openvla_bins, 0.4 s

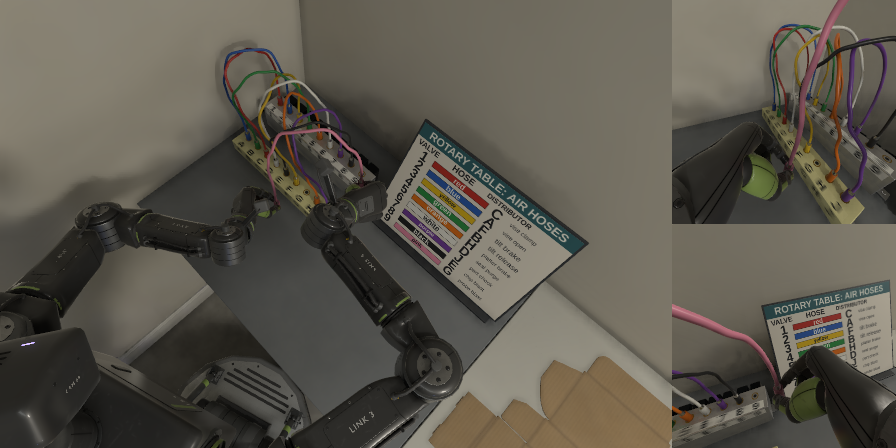R 57 -86 942, -11 -30 95, 98 -16 6, 2, tips 15 35 124, 16 58 125, 7 45 62, -10 43 56, -22 42 51. L -148 -50 1020, 56 -1 83, 52 78 -34, 0, tips 13 -36 123, 16 -58 124, 7 -45 62, -10 -43 56, -22 -42 51. Base. Camera 1034, 1 -42 -91

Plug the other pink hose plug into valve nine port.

128 128 128 128 128 128 0 128 128 128 128 128 128 128 128 128 128 128 128 128 128 128 128 128 128 128 128 128 1 127 136 134 126 120 134 128 128 128 128 128 128 128 128 128 128 128 128
